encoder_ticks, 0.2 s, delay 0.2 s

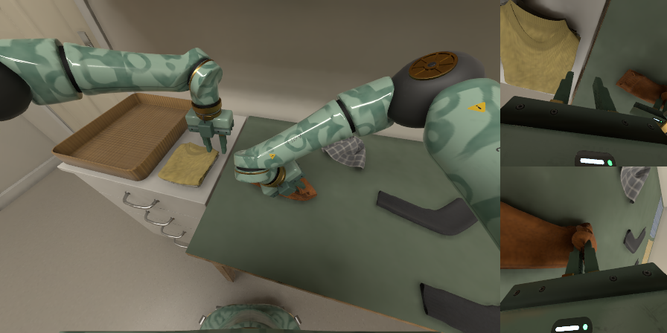R joints 114 3 -127 101 -135 121 38, 471 -149 828, 18 -69 -70, 18 -67 72, 5. L joints 118 22 -110 85 -101 92 -157, 560 101 900, -1 -1 -100, -16 -99 1, 35. Torso joints 224. Base. Head 0 50. Camera 194 0 1253, 64 0 -77, 0 -100 0
3350,2086,606,3200,513,3424,2484,5,3387,2296,795,3019,893,3093,261,35,224,0,0,2048,2048,2618

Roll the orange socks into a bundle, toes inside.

3358,2093,605,3206,515,3424,2480,22,3387,2296,795,3019,893,3093,261,35,224,0,0,2048,2048,2618
